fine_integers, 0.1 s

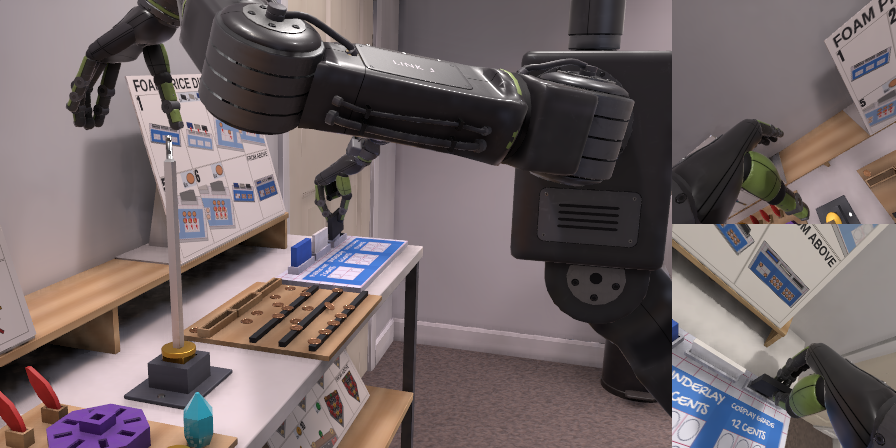R 510 -450 74, -3 -9 -100, 100 -7 -2, 6, tips 15 34 125, 24 54 126, 6 56 126, -10 42 57, -22 41 52. L 563 190 324, 0 0 -100, -100 0 0, 96, tips 15 12 123, 21 -106 124, 4 -106 125, -13 -107 122, -28 -104 102. Base. Camera 45 958 395, 30 -93 -22, -95 -31 1
50951,-45009,7357,22572,21132,-1260,610,1482,3374,12479,2361,5417,12573,640,5552,12562,-1002,4168,5747,-2177,4137,5196,56320,18989,32417,22219,-22181,-33,9600,1503,1197,12309,2112,-10564,12424,398,-10617,12530,-1257,-10692,12153,-2817,-10435,10223,0,0,0

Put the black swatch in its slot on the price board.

50868,-44986,6829,22572,21153,-1264,0,1597,4221,12264,2238,4871,12375,617,5247,12432,-1046,4117,5817,-2119,4056,5261,56267,18934,32457,22214,-22182,-32,9600,1503,1195,12310,2112,-10563,12425,398,-10616,12531,-1257,-10692,12153,-2817,-10434,10224,-7,15,2
